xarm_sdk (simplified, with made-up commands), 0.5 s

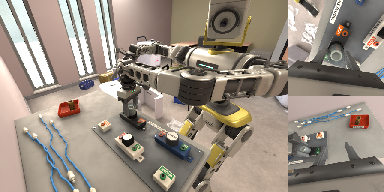R 464 -293 170, 71 31 -64, 40 -92 0, 56. L 451 -93 74, 0 0 -100, 83 56 0, 58. Base. Camera 593 416 426, -34 -81 -47, -91 40 -4
right.set_servo_cartesian([463.8, -293.1, 170.4, -179.8, -50.4, 23.2])
right.set_gripper_position(435)
left.set_servo_cartesian([451.3, -92.9, 73.5, 179.7, 0.1, 123.9])
left.set_gripper_position(449)
base.move(0.0, 0.0, 0.0)

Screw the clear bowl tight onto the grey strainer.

right.set_servo_cartesian([463.9, -293.1, 170.3, -179.8, -50.4, 23.2])
left.set_servo_cartesian([451.9, -93.5, 73.7, 180.1, 0.4, 181.6])
base.move(-0.2, 0.0, 0.0)
